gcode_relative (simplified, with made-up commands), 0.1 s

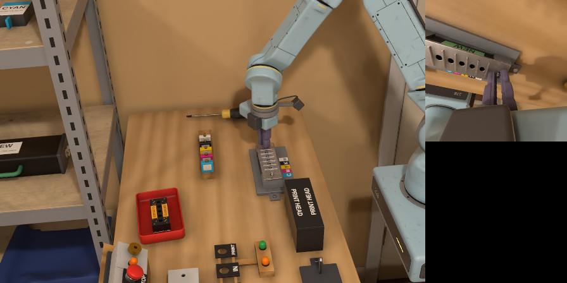R 451 -144 912, 0 0 -100, 54 -84 0, 7. Base. Camera 592 1047 1755, -1 -82 -57, -100 5 -7

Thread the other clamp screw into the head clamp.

G91 G1 X1.1 Y-0.5 Z0.0 A-0.3 B0.1 C-12.6 S0.0
